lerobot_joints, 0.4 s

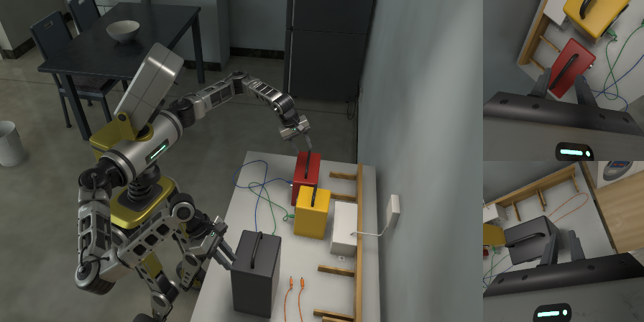R joints 76 48 -51 109 -116 95 41, 525 -216 363, 57 9 -82, 15 -99 0, 21. L joints 91 78 -82 107 -104 81 -23, 471 412 284, 39 11 -91, -71 -60 -37, 45. Torso joints 453. Base. Camera 890 -724 1274, -39 64 -66, 86 50 -3
{"right_j1.pos": 76.4, "right_j2.pos": 48.3, "right_j3.pos": -51.0, "right_j4.pos": 108.9, "right_j5.pos": -115.5, "right_j6.pos": 94.7, "right_j7.pos": 41.0, "right_grip.pos": 19, "left_j1.pos": 91.0, "left_j2.pos": 78.1, "left_j3.pos": -82.1, "left_j4.pos": 106.7, "left_j5.pos": -103.9, "left_j6.pos": 81.1, "left_j7.pos": -22.6, "left_grip.pos": 40, "t1.pos": 453.5, "forward.pos": 0.0, "left.pos": 0.0, "turn_left.pos": 0.0}

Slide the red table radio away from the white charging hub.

{"right_j1.pos": 76.4, "right_j2.pos": 48.3, "right_j3.pos": -51.1, "right_j4.pos": 109.0, "right_j5.pos": -115.6, "right_j6.pos": 94.7, "right_j7.pos": 41.0, "right_grip.pos": 19, "left_j1.pos": 86.9, "left_j2.pos": 79.6, "left_j3.pos": -84.6, "left_j4.pos": 102.6, "left_j5.pos": -105.2, "left_j6.pos": 77.9, "left_j7.pos": -42.4, "left_grip.pos": 40, "t1.pos": 453.5, "forward.pos": -0.1, "left.pos": 0.0, "turn_left.pos": 0.0}
